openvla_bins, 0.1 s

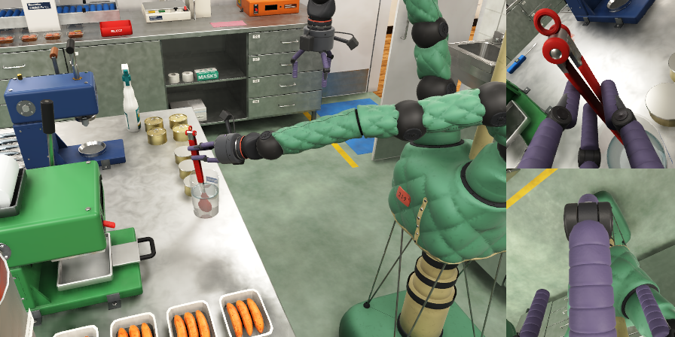R 175 -252 1288, 0 84 54, -29 -51 81, 102. L -166 -49 1313, -87 5 48, 40 -50 77, 22. Camera 875, 0 -84 -54

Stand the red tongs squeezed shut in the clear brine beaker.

128 128 128 128 128 128 255 128 128 128 128 128 128 155
